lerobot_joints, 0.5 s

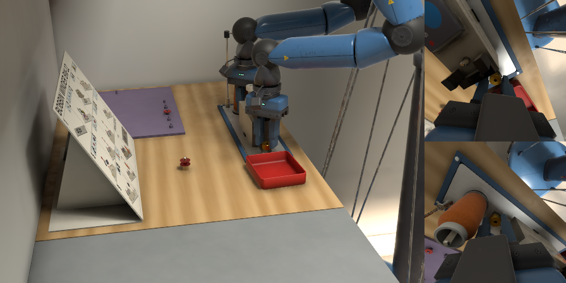R joints -42 10 76 0 -86 131, 389 57 862, 0 0 -100, -100 -1 0, 26. L joints 7 -31 113 0 -82 -96, 231 232 861, 0 -1 -100, -100 -1 0, 29. Torso joints 832. Base. Camera -413 1462 1480, 50 -76 -41, -84 -54 -3
{"right_j1.pos": -41.5, "right_j2.pos": 9.8, "right_j3.pos": 76.1, "right_j4.pos": -0.2, "right_j5.pos": -86.1, "right_j6.pos": 130.9, "right_grip.pos": 28, "left_j1.pos": 6.7, "left_j2.pos": -31.4, "left_j3.pos": 113.2, "left_j4.pos": 0.3, "left_j5.pos": -81.8, "left_j6.pos": -96.0, "left_grip.pos": 31, "t1.pos": 831.5, "forward.pos": 0.0, "left.pos": 0.0, "turn_left.pos": 0.0}

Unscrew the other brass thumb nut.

{"right_j1.pos": -41.6, "right_j2.pos": 9.8, "right_j3.pos": 76.1, "right_j4.pos": -0.3, "right_j5.pos": -86.0, "right_j6.pos": 91.4, "right_grip.pos": 0, "left_j1.pos": 6.1, "left_j2.pos": -31.6, "left_j3.pos": 113.4, "left_j4.pos": -0.1, "left_j5.pos": -81.8, "left_j6.pos": -55.7, "left_grip.pos": 0, "t1.pos": 831.6, "forward.pos": 0.0, "left.pos": 0.1, "turn_left.pos": 0.0}
